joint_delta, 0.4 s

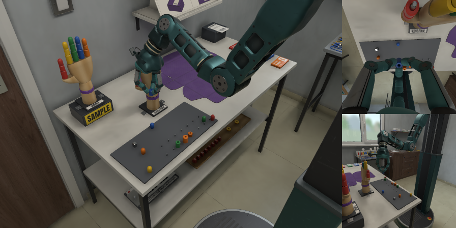R joints -1 19 94 35 -91 125, 509 68 204, 0 0 -100, -45 -89 0, 12, tips 0 -15 152, 12 7 152, -12 7 152. Torso joints 805. Base. Camera -147 542 790, 57 -49 -66, -66 -75 -1

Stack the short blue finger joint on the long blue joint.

R556629463525395514488t500511495i486492492m515492491 B500500500
